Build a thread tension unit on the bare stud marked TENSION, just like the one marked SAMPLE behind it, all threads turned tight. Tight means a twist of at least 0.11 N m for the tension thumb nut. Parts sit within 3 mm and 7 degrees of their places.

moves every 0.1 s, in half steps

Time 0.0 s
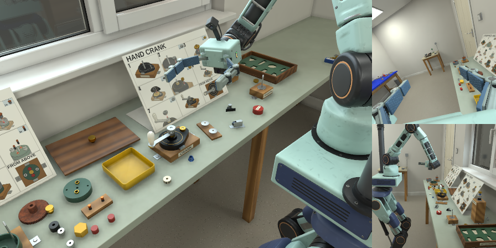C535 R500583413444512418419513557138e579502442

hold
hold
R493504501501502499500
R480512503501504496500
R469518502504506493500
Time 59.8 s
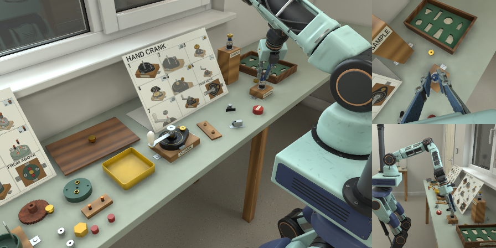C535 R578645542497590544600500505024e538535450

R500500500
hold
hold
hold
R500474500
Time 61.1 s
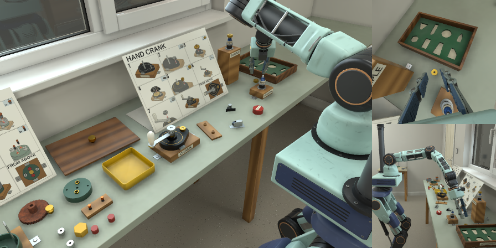C535 R577650565506587548599500488040e540553458

R503542520503502500500
R500524508
hold
hold
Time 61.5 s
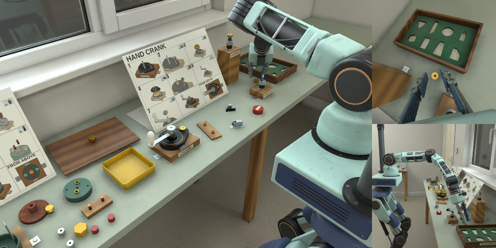C535 R578656567507587549599500487040e542558459

hold
hold
R500512503
R500524506
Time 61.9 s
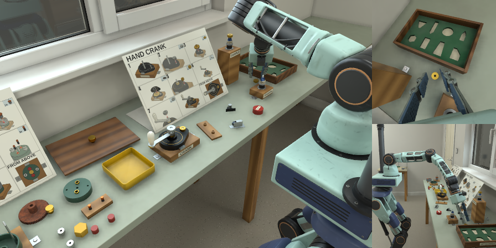C535 R578656567507587549599500487040e542558460

R500526506
R500518503
R500510500
hold
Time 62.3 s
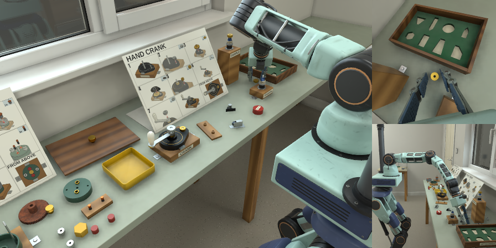C535 R578661568507587549599500487040e544561461

hold
R500500500500500500478
hold
hold
hold
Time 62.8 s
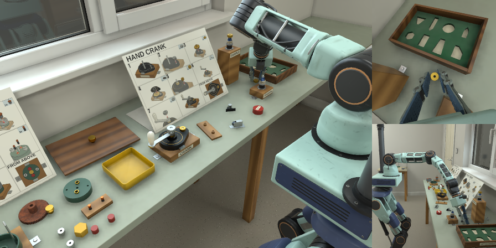C535 R578661568507587549599500487024e544561461

hold
hold
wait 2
R500472500500496500500
R500442497500494500500e492460489
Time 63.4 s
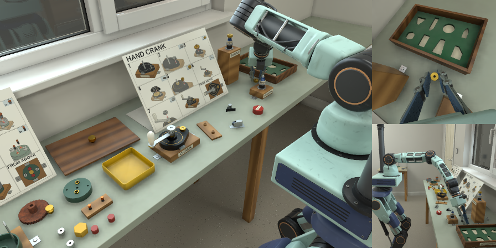C535 R578659568506587550599500488024e544559460

R499416484500492500500e487440484
R499406470500490500500e485424476
R502410448499488501500e482412464
R501430426497488500500e482410456
